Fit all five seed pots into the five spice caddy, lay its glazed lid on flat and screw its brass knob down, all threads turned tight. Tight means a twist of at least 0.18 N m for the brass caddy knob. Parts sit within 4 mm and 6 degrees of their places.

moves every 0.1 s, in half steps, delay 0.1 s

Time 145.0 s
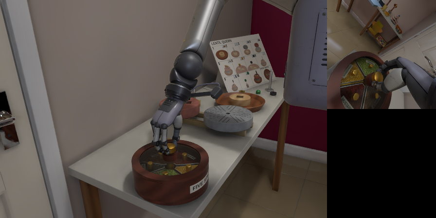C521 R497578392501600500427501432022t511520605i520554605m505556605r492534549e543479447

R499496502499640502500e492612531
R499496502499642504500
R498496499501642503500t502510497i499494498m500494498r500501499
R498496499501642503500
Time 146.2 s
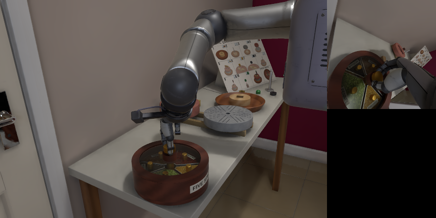C521 R496578393500600500491500600022t513521604i520556605m505557605r492537547e527514435

R501496498500508500500
hold
hold
hold
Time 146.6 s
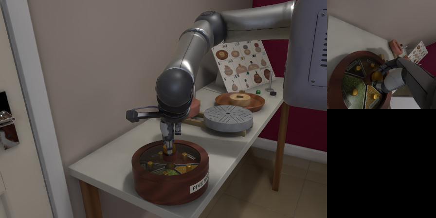C521 R496578393500600500497500600023t513521605i520556605m505557605r492537547e527515434

hold
hold
R502496501
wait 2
Rt501505499i500498500m500498499
Rt500501500i500499500m500499500
R503496499t500499500i500501500m500501500
Rt500498500i500503500m500503500
Rt500497500i500504500m500504500
Rt500495500i500505500m500505500r500499501
Rt500496500r500499504
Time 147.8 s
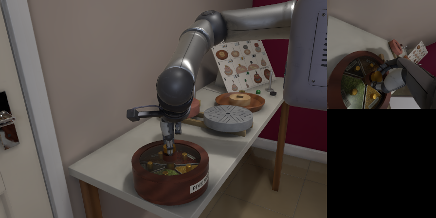C521 R496578393500600500497500600031t512517605i520561606m505561606r492536547e527515434

Rt500498500r500499504
Rr500499505
Rr500499504
R500498500500494500500r500499504
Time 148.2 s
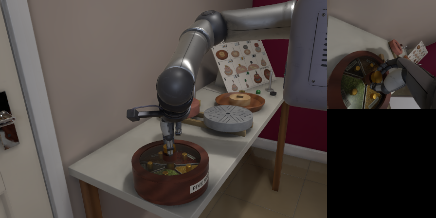C521 R496578393500600500497500600036t512515605i520563606m505563606r492535552e527515434

R500498500500482500500e499474502
R500498500499460502500
R501500498500424500500e506420513
R501500498500394500500
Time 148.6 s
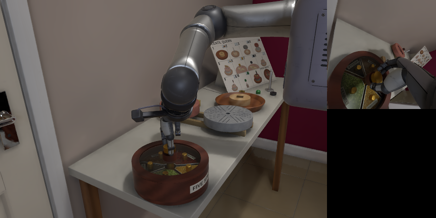C521 R496578393499600500476500597036t512515605i520563606m505563606r492534555e527509435

R502498501500372500500
R502498501500364500500e546438564
R502498501500362500500
R503498499500362500500
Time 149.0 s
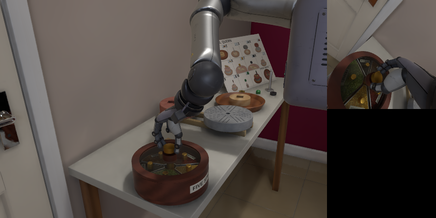C521 R496578393500600499421500562036t512515605i520563606m505563606r492534555e531498441

R503498499500360500500e571464572
R503498497500360500500
R503498497500360500500
R501498498499360502500
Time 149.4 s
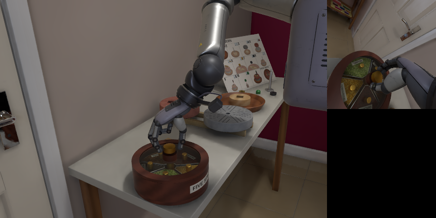C521 R497578393501600500403501475036t512515605i520563606m505563606r492534555e545489454

R499498497497360501500
R497496497497360501500
R498494499497364501500
R500494500500376500500e446460370
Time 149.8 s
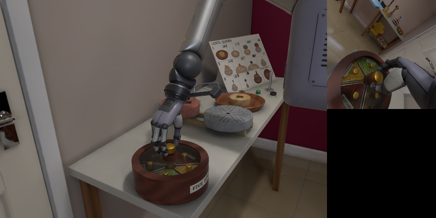C521 R496578393500600500443500418036t512515605i520563606m505563606r492534555e543477445

R504496499501406498500
R504496499499438497500t500506500i500494500m500494500
R503498499499468497500
Rt500507500i500494500m500494500
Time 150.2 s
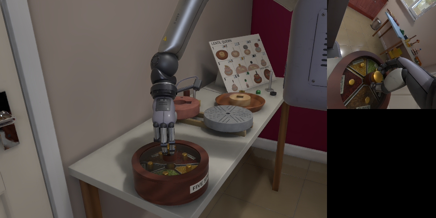C521 R496578393500600500494500400028t513519605i520559606m505559606r492534555e535473427

Rt500506500i500496500m500494500
Rt500503499i499498499m500498499
Rt500507498i499496499m500497498r500500499
Rt501512496i499494498m500495497r500500497
Rt501513497
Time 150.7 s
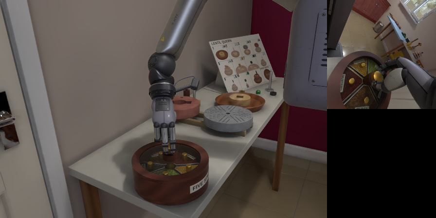C521 R496578393501600500496500400024t513521605i520557605m505557605r492534554e535473427

R501498498500504500500i499493498
R501498498500518500500r500500498
R501498498500540500500r500500498
R499498497499576502500i499494499r500500498
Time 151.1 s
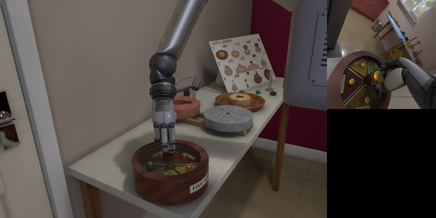C521 R496578393501600500490500400023t512521605i520557605m505557605r492534552e535473427

R499498497499604502500
R501498496500618500500r500500498e561562648
R504500499501620496500e563608660
R502498501501624496500e549636632
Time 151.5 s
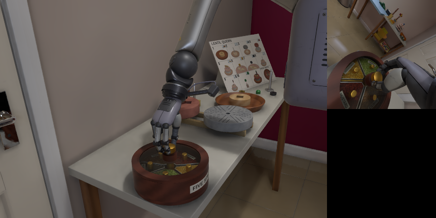C521 R496578392500600500438500422023t512520605i520555605m505556604r492534549e541475441

R499496502500632500500t503514496i499496499m500496499r500501498
R499496502501640503500e486606525
R499496502501642504500
R498496499501642504500t502511497i499494498m500494498r500501499
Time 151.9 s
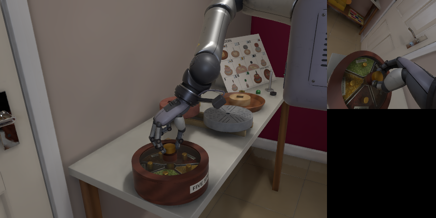C521 R497578393502600500401502486023t512522604i520557605m505558605r492535547e546496457

R498496499501640503500
R498498499501640503500e432556425
R500496500502640501500e438548420
R503496499502638501500
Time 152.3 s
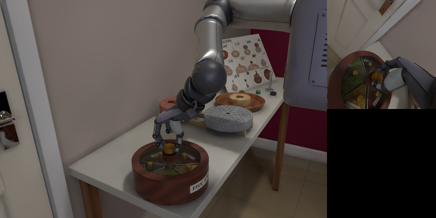C521 R496578393500600499423501563023t512521604i520556605m505557605r492536547e535505448

R503496499502634501500
R503496499502608501500
R503496499502576501500
R503496499502542501500
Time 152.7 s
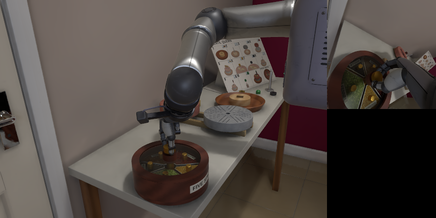C521 R496578393500600500488500599023t512521604i520557605m505557605r492536547e527514435

hold
hold
hold
hold
Rt501507499i500497500m500497500
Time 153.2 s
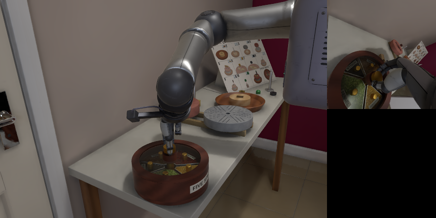C521 R496578393500600500496500600025t513520605i520557606m505558605r492536547e527515434

Rt500501500i500499500m500499500
Rt500499500i500501500m500501500
Rt500497500i500503500m500503500
Rt500496500i500504500m500504500
hold
Ri500502500m500502500r500499503
Ri500502500m500502500r500498505
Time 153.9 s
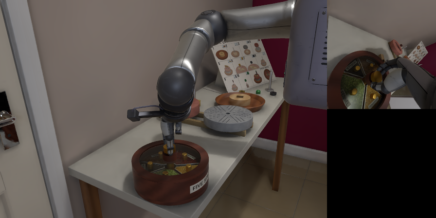C521 R497578393500600500496500600033t512516605i520561605m505562605r492536547e527515434

Rr500498507
hold
R500500500500494500500r500500504
R500500500500482500500e499476502
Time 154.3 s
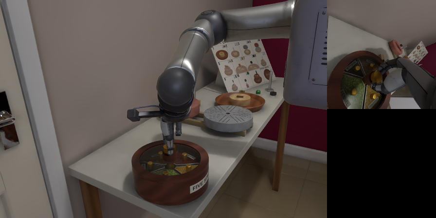C521 R497578393500600500496500600035t512516605i520563606m505563605r492534553e527515434

R499498497500456500500
R498498499500420500500e506420513
R500498500500390500500
R502498501500372500500
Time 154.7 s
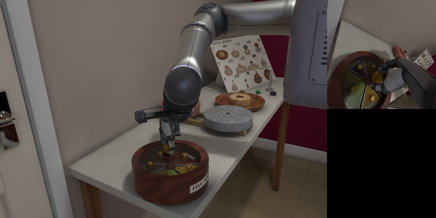C521 R496578392499600500466500594035t512516605i520563606m505563605r492534555e528504436

R504498501500364500500
R503498499500362500500e556446571
R503498499500360500500
R503498499500360500500e572468574
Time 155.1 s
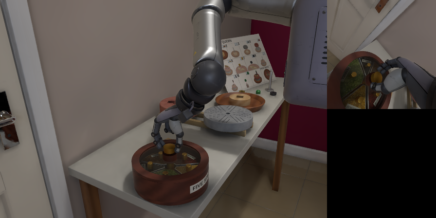C521 R496578393500600500414500552035t513516605i520563606m505563605r492534555e534495444

R503498499500360500500
R503498499500360500500
R501498498500360500500
R499498496497360501500
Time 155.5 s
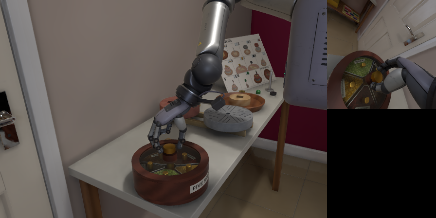C521 R497578393501600500407501463035t513516605i520563606m505563605r492534555e545485453

R497496497497362501500
R498494499497364501500e444432364
R500494500500380500500
R503496499499408497500e458488404
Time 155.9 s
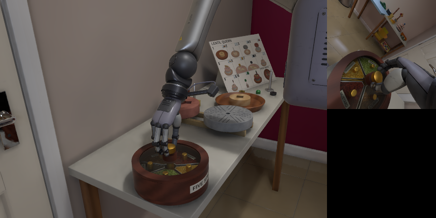C521 R496578393499600500462500407035t513516605i520563606m505563605r492534555e538473434

R503498499499442497500t500505500i499494500m500495500
R503498499499470497500
Rt500505500i500494500m500495500
Rt500505500i500496500m500495500
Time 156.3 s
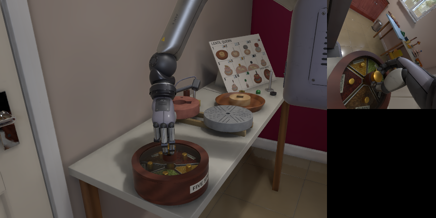C521 R496578393500600500495500400027t513519605i520559606m505559605r492534555e534473426

Rt500500499i500499500m500494500
Rt500504499i499497499m500498499
Rt501509498i499494498m500497498r500500498
hold
R503500499500506500500i500495499r500500497
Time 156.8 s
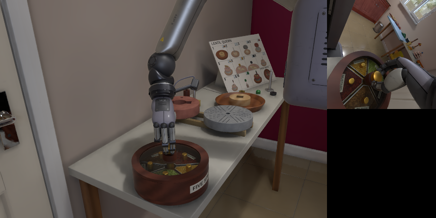C521 R496578393501600500496500400024t513520604i520557605m505557605r492534554e534473426

R501498498500518500500
R501498498500544500500r500500498
R499498497499580502500r500500498
R499500496499608502500
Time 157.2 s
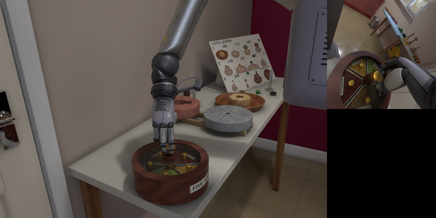C521 R496578393500600499481500402024t512520604i520557605m505557605r492534552e535472428

R503500497501618498500t502509498r500500498e563572660
R507502498501618496500t502511497m500498499r500500498e564620664
R506500500501624496500t504514497m500498499r500500498
R501496503500634500500t505513497m500496499r500501498e519628571
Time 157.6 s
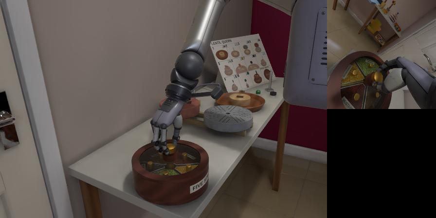C521 R497579392501600500419501441023t510521604i520556605m505557604r492534549e546487455

R499494502499640502500t505511498i499496499m500495499
R498494499501642504500m499493498e449566469
R499496497501642504500t503509498i499493498r500501499
R499496497501642503500
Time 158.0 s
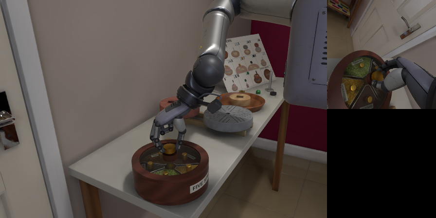C521 R497578393501600500400501509023t513522604i520557605m505557605r492535548e544499456

R499496497501642503500
R501496498502640501500
R501496498502638501500t501511497i499495499m500496498
R501496498502630501500
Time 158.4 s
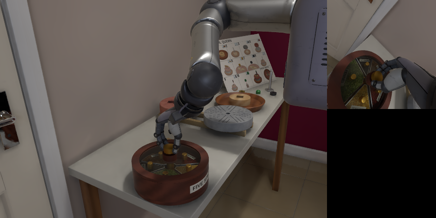C521 R496578393500600499439501579023t514521604i520556605m505556605r492536547e532507444

R501494498502604501500
R501494498502572501500
R501496498502540501500t501509498i499496499m501496499
Rt501507499i499497499m501497499
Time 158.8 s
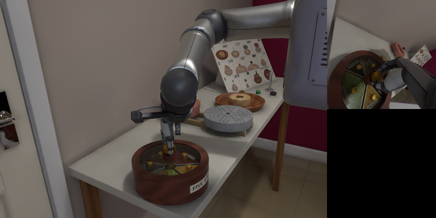C521 R496578393500600500494500600023t513521604i520556605m505557605r492536547e527515435

hold
Re489404471
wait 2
Rt501504499i500498500m500498499
Rt500499500i500499500m500499500
Rt500498500i500501500m500501500
Rt500497500i500503500m500503500
Rt500497500i500504500m500504500
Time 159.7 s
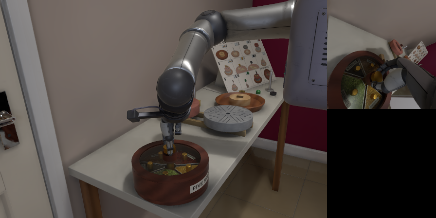C521 R496578393500600500496500600027t512519605i520558605m506558605r492536547e527515434

Rt500496500i500505500m500505500r500499502
Rt500497500i500503500m500503500r500499504
Rt500499500r500498505
Rr500499505
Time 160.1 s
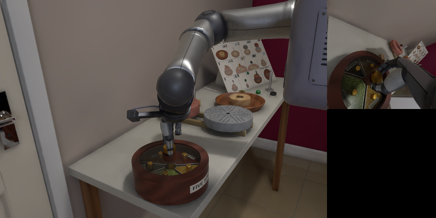C521 R496578393500600500496500600035t512515605i520563606m506563605r492535550e527515434

Rr500499504
R501498498500494500500r500500503
R501498498500480500500e499474502
R500498500500452500500r500500501
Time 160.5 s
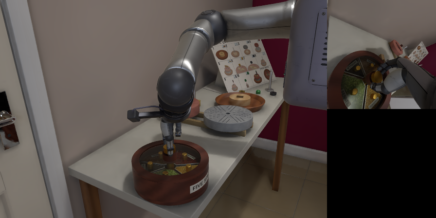C521 R496578392500600500495500600035t512516605i520563606m506563605r492534554e527514434

R500498500500416500500e509416518
R500498500500388500500
R502498501500372500500
R502500501500364500500e546436559
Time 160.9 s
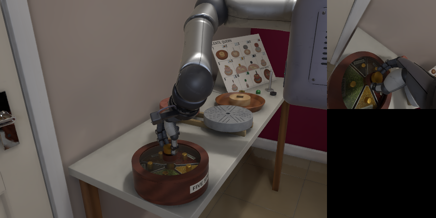C521 R496578393499600500448500586035t512516605i520563606m506563605r492534555e528504436

R502498501500362500500
R503498499500360500500
R503498497500360500500e572466576
R503498497500360500500
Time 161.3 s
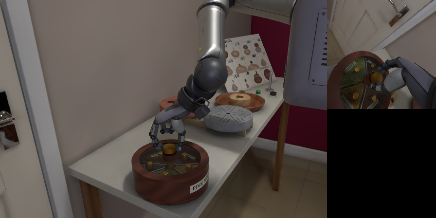C521 R496578393500600500401500512035t512516605i520563606m506563605r492534555e540492450

R503498499500360500500
R501498498499360502500
R499498497497360501500
R499496497497362501500
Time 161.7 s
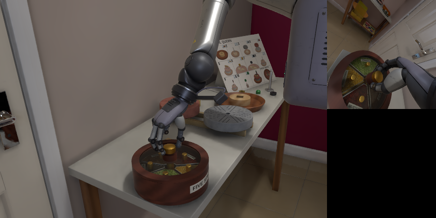C521 R497578393501600501418501443035t512516605i520563606m506563605r492534555e545485453

R498494499498364499500e443432359
R500494500500382500500
R503496499501410498500e460488405
R503498499499444497500t500506500i500494500m500495500
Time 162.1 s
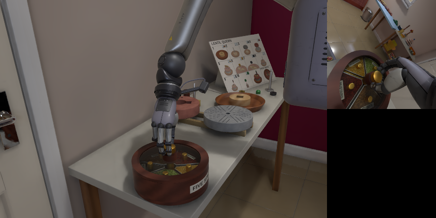C521 R496578393500600500484500401035t512516605i520563606m506563605r492534555e536473430

R503498499
Ri500494500m500495500
R503498499500498500500i500496500m500495500
Ri499498500m500499500
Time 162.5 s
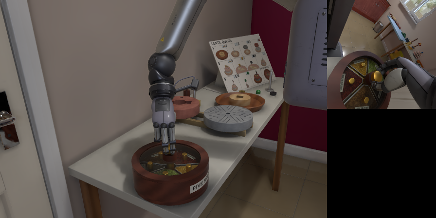C521 R496578393500600500496500400026t512520605i520558606m506558606r492534555e534473426

Rt501507499i499496499m500498499r500500499
R501500498500508500500t501508498r500500497
R501500498500520500500t501509498i500495499m499496499
R501500498500548500500
R499498497499584502500r500500498
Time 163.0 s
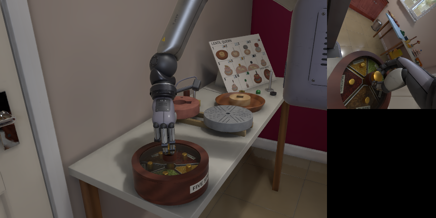C521 R496578393500600500489500401024t512521605i520557606m505558605r492534552e535473427

R499500496500608500500i499495499m500497499r500500498
R503500497501618498500e563578660
R504500499501618496500e564624664
R504498501501626498500i499497499r500501499e551646633
